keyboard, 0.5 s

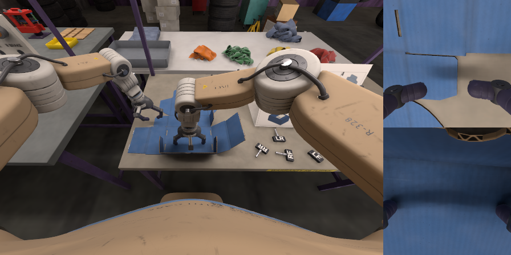R -9 534 285, -1 100 6, -100 0 -4, 111, tips 0 -64 145, 0 63 146. L -194 516 412, 21 98 1, -98 21 -3, 40, tips 0 29 130, 0 -28 130. Base. Head 0 55. Camera 551, 0 82 57, 100 0 0

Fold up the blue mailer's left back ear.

R> f2 x2 thumb 0 1 2 L> d10 f29 w9 e2
